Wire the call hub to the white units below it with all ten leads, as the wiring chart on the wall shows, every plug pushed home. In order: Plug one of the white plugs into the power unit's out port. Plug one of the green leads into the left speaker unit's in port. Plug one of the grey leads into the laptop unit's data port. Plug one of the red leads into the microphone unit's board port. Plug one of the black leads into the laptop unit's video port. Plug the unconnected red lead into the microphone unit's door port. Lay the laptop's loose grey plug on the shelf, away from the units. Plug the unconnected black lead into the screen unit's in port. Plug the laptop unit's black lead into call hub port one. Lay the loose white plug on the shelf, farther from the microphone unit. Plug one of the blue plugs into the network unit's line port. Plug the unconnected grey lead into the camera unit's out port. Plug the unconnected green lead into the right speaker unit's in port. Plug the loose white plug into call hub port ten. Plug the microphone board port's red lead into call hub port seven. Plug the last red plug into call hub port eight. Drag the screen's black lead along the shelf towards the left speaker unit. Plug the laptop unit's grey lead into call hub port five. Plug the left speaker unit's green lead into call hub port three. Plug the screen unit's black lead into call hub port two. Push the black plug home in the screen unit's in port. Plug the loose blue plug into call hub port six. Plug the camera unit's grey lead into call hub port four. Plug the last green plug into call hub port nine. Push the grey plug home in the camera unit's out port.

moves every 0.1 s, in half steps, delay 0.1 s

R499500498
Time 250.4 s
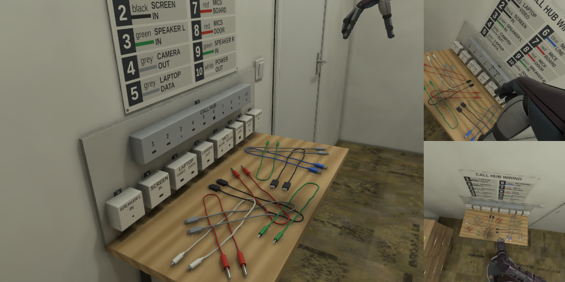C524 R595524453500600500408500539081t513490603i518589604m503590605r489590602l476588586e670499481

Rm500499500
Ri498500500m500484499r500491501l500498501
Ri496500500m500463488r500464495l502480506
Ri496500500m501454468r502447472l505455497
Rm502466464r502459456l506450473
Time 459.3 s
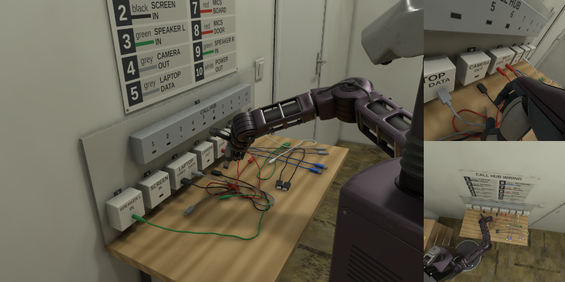C524 R504617465468595503514502599013t514521591i515557592m505537562r491534556l482533550e580558428

B465475559
B472481546
B480486533
B489493518
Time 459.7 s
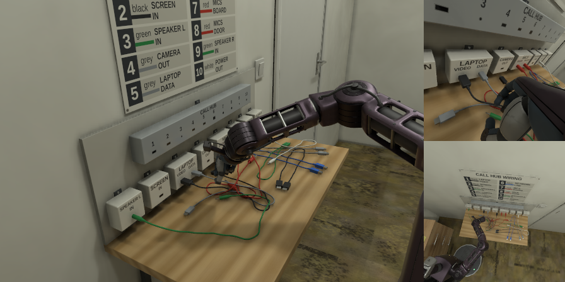C524 R497617444467594498497502600013t514521591i515557592m505537562r491534556l482533550e577558421

hold
hold
hold
hold
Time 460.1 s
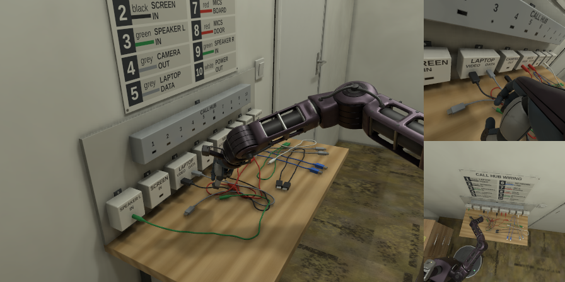C524 R495617441468595497494502600013t514521591i515557592m505537562r491534556l482533550e577558420

hold
hold
hold
hold
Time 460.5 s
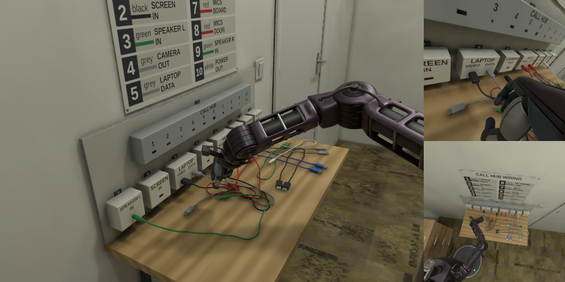C524 R495617441468595496494502600013t514521591i515557592m505537562r491534556l482533550e577558420

R498500496502498499500
R494500496503492496500
R487504495506482488500
R478508495511470481500e479512492
R468512493517460474500e471522490
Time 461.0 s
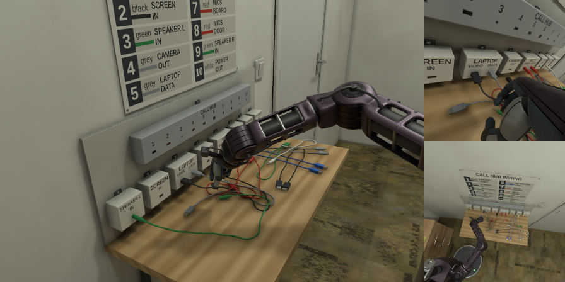C524 R494618441471596496488500599013t514521591i515557592m505537562r491534556l482533550e576558420

R463514493518452469500e464526486
R463516491521446466500e463526482
R463518491523442465500e462528480
R463518491523440465500e461530479
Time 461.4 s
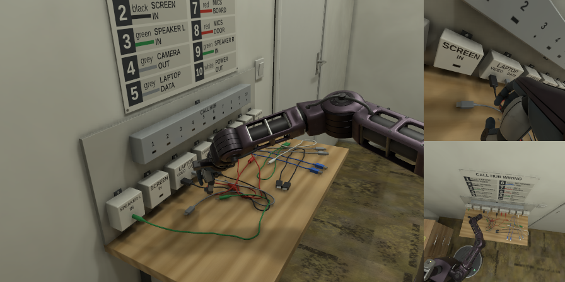C524 R488621440492600502457495590013t514521591i515557592m505537562r491534556l482533550e569563417

R468518493522444467500e466524479
R472516493520450473500e469524482
R478514495517460476500e478520482
R485510496514470482500e478516486
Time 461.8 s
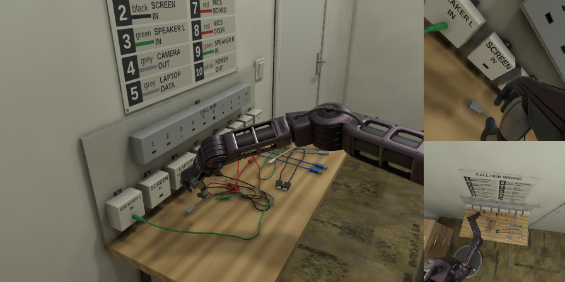C524 R482625439511598517425497566013t514521591i515557592m505537562r491534556l482533550e562568413

R491506495508480489500e488510493
hold
R499500498502498499500
hold
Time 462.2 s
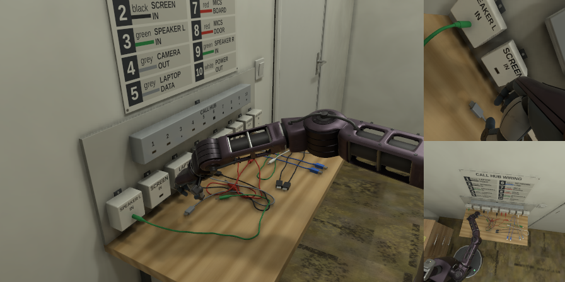C524 R480626439517595526415500553013t514521591i515557592m505537562r491534556l482533550e559570411

hold
hold
R497512504500498500500i499501500
R494524512
R493536519500496500500i500501500
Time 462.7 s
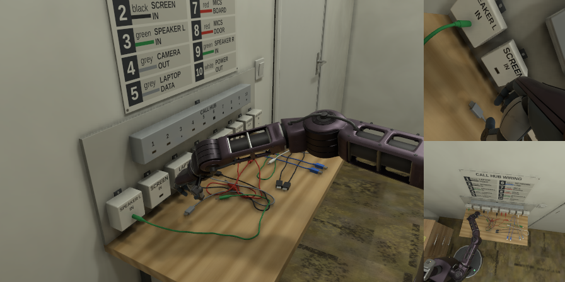C524 R480626440517595526415500553013t514521591i515557592m505537562r491534556l482533550e559571410

R494538520501496502500
R494540520501496502500
R494538520500496500500
R496534515502496499500
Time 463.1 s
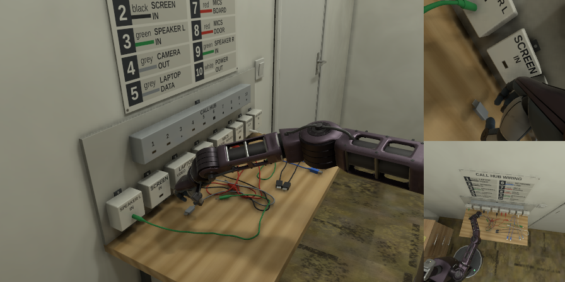C524 R479635444515595526414500551014t514521591i514558592m505537562r491534556l482533550e557577409

R499528512
R501522506
R502516504
R501510502
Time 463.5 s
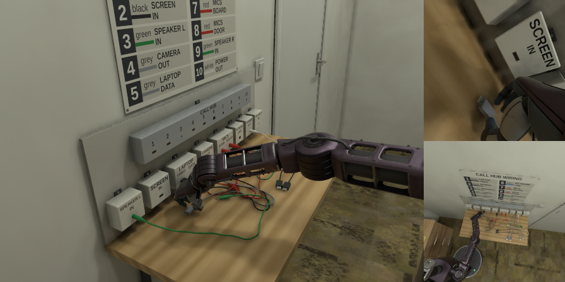C524 R478641447516595527413500549014t514521591i514558592m505537562r491534556l482533550e554582406

hold
hold
hold
R501498497t500505500i500495500
hold
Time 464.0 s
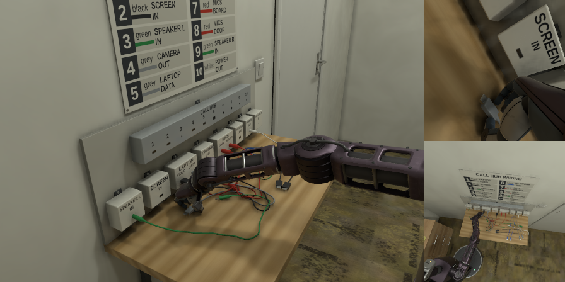C524 R478643448515595527413500549013t514522591i514558592m505537562r491534556l482533550e554583405

Rt501504500i501495500
Ri501495500
Rt500497499i500499499
Rt500506496i501491495m500500499r500500499l500500499
Rt501517491i503484490m500500497r500500497l500500498
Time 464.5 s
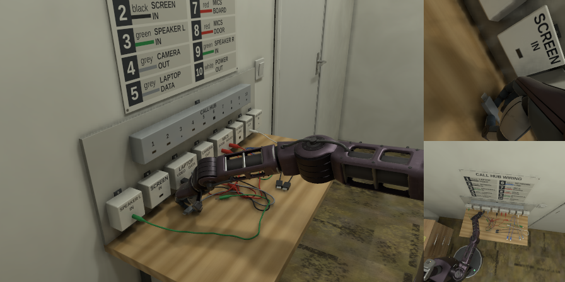C524 R478642448515595527413500549008t515525591i515552592m505537562r491534556l482533550e554583406

Rt503522488i504481487
R506492490498500501500t503522487m500500497l501500498
R517480476496498502500t503523486i504479486m500500497r500500498l501501498
R534474460492498506500i504478485r500500498
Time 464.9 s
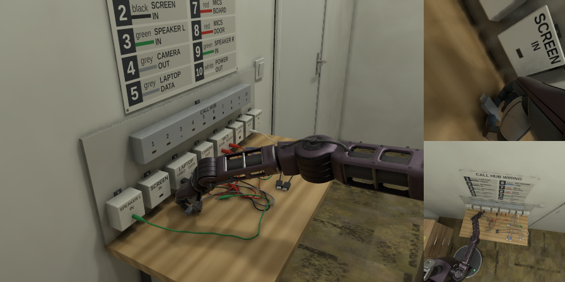C524 R478642447515595527413500549006t514526590i516551591m506537559r492534553l482533547e555583406

R550476443483496510500m500500497r500500498l500500498
R562482431477490511500
R564486425476484509500t504523484m500500498r500500498l500500498
R561490424475480508500i505478483m500500498r500500498
